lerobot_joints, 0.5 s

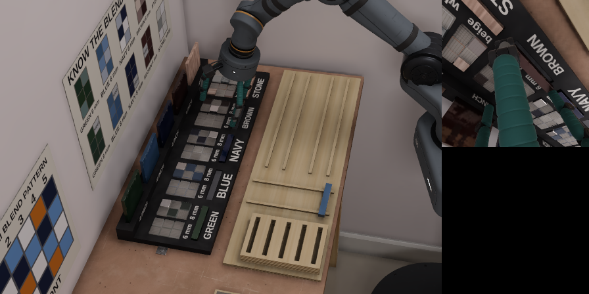R joints 63 -45 43 90 -9 38 78, 597 -291 46, 24 -7 -97, -93 27 -25, 117. Torso joints 749. Base. Camera 562 1156 1309, 3 -71 -70, -100 2 -6
{"j1.pos": 63.2, "j2.pos": -45.1, "j3.pos": 42.6, "j4.pos": 90.0, "j5.pos": -9.2, "j6.pos": 38.1, "j7.pos": 78.1, "grip.pos": 91, "t1.pos": 748.9, "forward.pos": 0.0, "left.pos": 0.0, "turn_left.pos": 0.0}

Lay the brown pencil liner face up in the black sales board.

{"j1.pos": 63.8, "j2.pos": -46.0, "j3.pos": 43.1, "j4.pos": 91.3, "j5.pos": -8.7, "j6.pos": 35.1, "j7.pos": 78.9, "grip.pos": 89, "t1.pos": 748.9, "forward.pos": 0.0, "left.pos": 0.1, "turn_left.pos": 0.0}
